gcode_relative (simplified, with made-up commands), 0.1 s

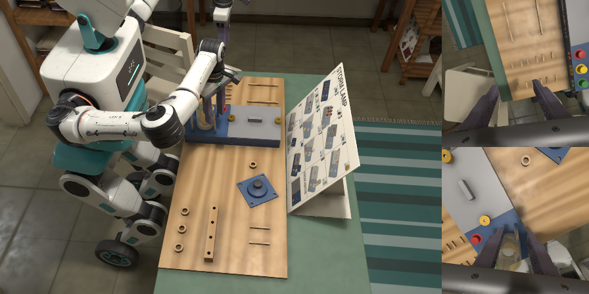R 399 8 139, 0 0 -100, -51 -86 0, 46. L 371 330 188, 0 0 -100, 0 -100 0, 71. Base. Camera 604 -866 1049, -13 63 -77, 98 19 -2

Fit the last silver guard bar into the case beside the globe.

T1 G91 G1 X0.0 Y-0.1 Z3.7
